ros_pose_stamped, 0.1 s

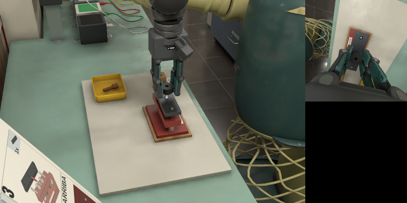R 447 294 128, 0 0 -100, 98 22 0, 30. Camera 491 1051 623, -1 -81 -58, -100 1 0
pose: {position: {x: 0.4469, y: 0.2936, z: 0.1276}, orientation: {x: -0.625, y: -0.781, z: 0.000, w: 0.001}}
gripper: {position: 0.0300}

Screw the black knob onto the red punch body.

pose: {position: {x: 0.4461, y: 0.2927, z: 0.1249}, orientation: {x: -0.625, y: -0.781, z: 0.000, w: 0.001}}
gripper: {position: 0.0001}
